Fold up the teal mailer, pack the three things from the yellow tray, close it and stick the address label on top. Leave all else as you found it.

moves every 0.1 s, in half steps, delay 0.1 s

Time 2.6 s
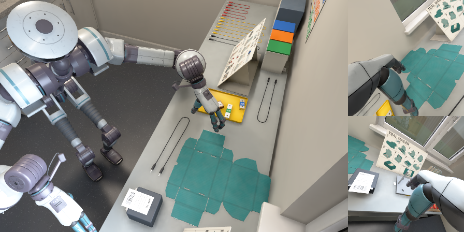C553 R410721310501600500571499430119t521486652i530630654m506630655e292724324 L528727418500600500429500570119t522514652i530370654m506370654e507736533

hold
R500496500 L500496500
R500488500e497486500 L500488500e498496494
R500478500e494472502 L500478500e495490494
R498466501e493460503 L498466501e494480492
R498458501e495454504 L498458501e494472492
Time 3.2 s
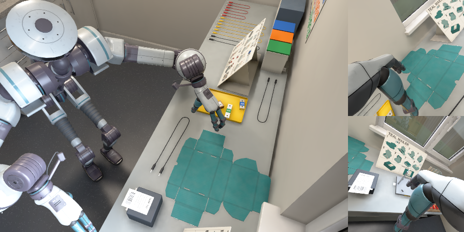C553 R410718310501600500571499430119t521486652i530630654m506630655e291722324 L528725418500600500428500570119t522514652i530370654m506370654e506735532

R500450500e497448502 L500450500e495464491
R500442500499500498500e500446503 L500442500e497458490
R500444500e500448503 L500446500e495458491
R500448500e500448503 L500448500499500498500e495458494
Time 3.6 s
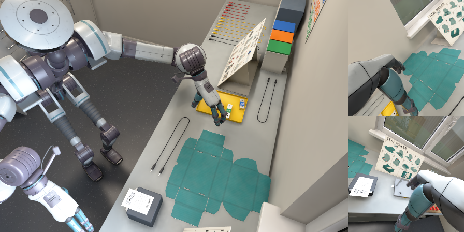C553 R410708310501600500571499430119t521486652i530630654m506630655e291711324 L528715418500600500429500570119t522514652i530370654m506370654e505728530

R500454500e500450503 L500452500e495460497
R500452500e500452503 L500452500e496460495
R500456500e498454504 L500456500e496460495
R500456500e498452504 L500456500e496458495
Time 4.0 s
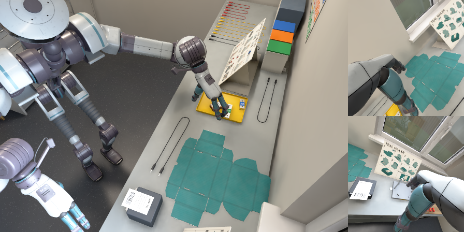C553 R410698310501600499571499430119t521486652i530630654m506630655e291701325 L528705418501600499429501570119t522514652i530370654m506370654e504720529

R500456500e497452502 L500456500e496458498
R500456500e498454504 L500456500e496460498
R500454500e498454504 L500456500e495458497
R500452500e497450505 L500450500e495454497
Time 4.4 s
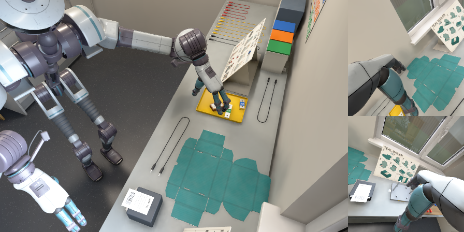C553 R410689310501600499571499430119t521486652i530630654m506630655e291692325 L528696418501600499429501570119t522514652i530370654m506370654e504712528

R500450500e497446505 L500450500e494452499
R498450501e495446507 L500452500e494452499
R500452500e495446507 L500452500e493454501
R500450500e495444507 L500450500e493452501
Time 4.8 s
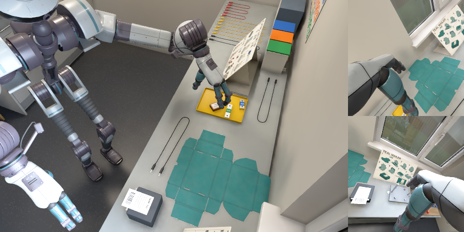C553 R409679310501600499571499430119t521486652i530630654m506630655e290681326 L528686418501600499428501570119t522514652i530370654m506370654e502702528

R500450500e495444507 L500450500e493452501
R498454501499500498500e493448508 L500454500e491454502
R501460502e492450509 L498458501e490456503
R500460500e493450511 L500460500e487458503
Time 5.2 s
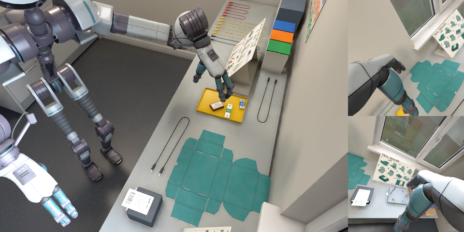C553 R409669310502600499571498430119t521486652i530630654m506630655e289670328 L528676418501600499429501570119t522514652i530370654m506370654e501692528

R500458500500500500500e493444511 L500458500e485456504
R500464500e492446512 L500466500e484456505
R500476500e491452515 L500478500e481462508
R502488499501500502500e492466512 L502490499e483476504
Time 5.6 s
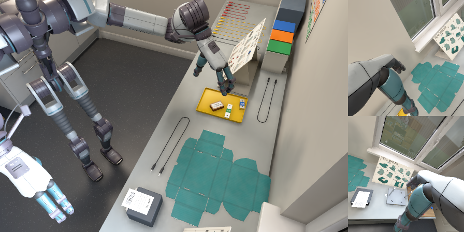C553 R410661310502600499571498430119t521486652i530630654m506630655e288659330 L528668418501600499429501570119t522514652i530370654m506370654e498683528

R502502499 L502500499501500502500e489494499
R502510499 L502510499
hold
hold
